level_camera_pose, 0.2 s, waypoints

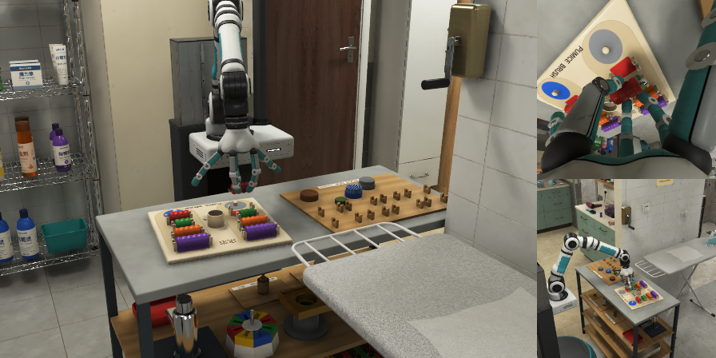R -73 507 1347, 5 99 -13, 35 -14 -93, 30, tips 0 -20 151, 118 -38 124, 14 20 150, -14 20 149, -112 -36 129. Base. Camera 598, 0 34 94, 100 0 0
R482627587505599487535486407030t500500500i500500500m500500500r500500500l500500500 B500500500

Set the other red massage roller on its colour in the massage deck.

R482636587505599487535486407016t500505497m500496499r501497498l500499500
